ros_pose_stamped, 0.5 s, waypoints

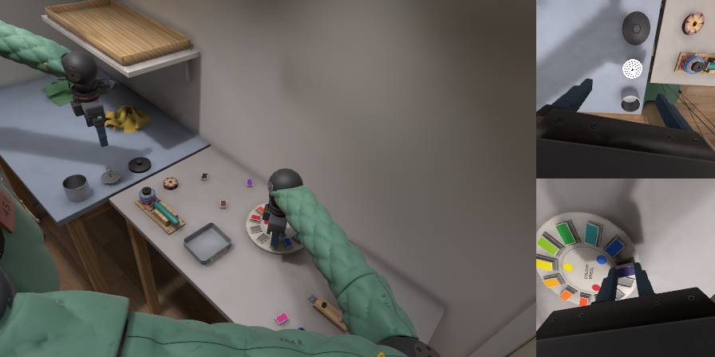R 688 -51 49, 0 0 -100, -77 -64 0, 29. L 398 502 184, 0 0 -100, 0 -100 0, 110. Camera 209 -487 853, 51 54 -67, 78 -61 10
right_pose: {position: {x: 0.6876, y: -0.0505, z: 0.0492}, orientation: {x: 0.905, y: -0.425, z: 0.001, w: 0.001}}
right_gripper: {position: 0.0290}
left_pose: {position: {x: 0.3978, y: 0.5017, z: 0.1838}, orientation: {x: -1.000, y: 0.000, z: 0.001, w: 0.000}}
left_gripper: {position: 0.1100}

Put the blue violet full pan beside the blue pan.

right_pose: {position: {x: 0.6885, y: -0.0509, z: 0.0375}, orientation: {x: 0.903, y: -0.429, z: 0.001, w: 0.002}}
right_gripper: {position: 0.0000}
left_pose: {position: {x: 0.3979, y: 0.5018, z: 0.1838}, orientation: {x: -1.000, y: 0.000, z: 0.001, w: 0.000}}
